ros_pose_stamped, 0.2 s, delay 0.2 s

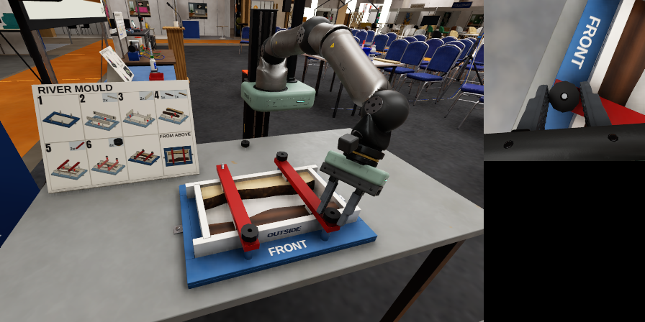R 804 -163 96, 21 -40 -89, -89 -46 0, 35. Base. Camera 1081 -445 437, -81 24 -53, 27 96 3
pose: {position: {x: 0.8044, y: -0.1628, z: 0.0957}, orientation: {x: 0.830, y: -0.506, z: 0.199, w: 0.121}}
gripper: {position: 0.0353}
base: {forward: 0.0000, left: 0.0000, turn_left: 0.000}

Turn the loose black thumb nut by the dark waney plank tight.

pose: {position: {x: 0.8027, y: -0.1624, z: 0.0956}, orientation: {x: 0.943, y: -0.238, z: 0.226, w: 0.057}}
gripper: {position: 0.0516}
base: {forward: 0.0000, left: 0.0001, turn_left: 0.001}
